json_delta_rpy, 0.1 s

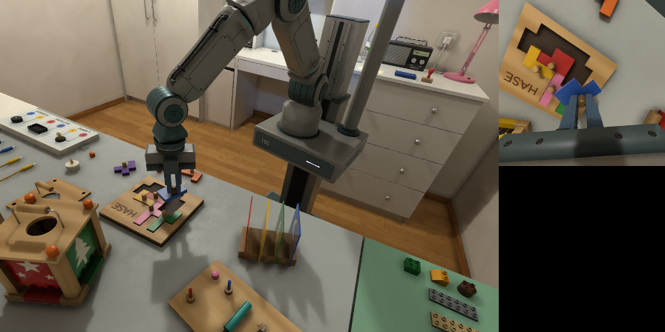R 595 -65 98, -1 0 -100, -77 64 0, 11. Base. Camera 920 378 560, -68 -46 -58, -61 78 10

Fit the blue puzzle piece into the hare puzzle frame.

{"arm": {"position": {"x": -0.8, "y": -2.5, "z": -3.8}, "rotation": {"roll": 0.0, "pitch": 0.1, "yaw": 5.1}, "grip": 0.00}}
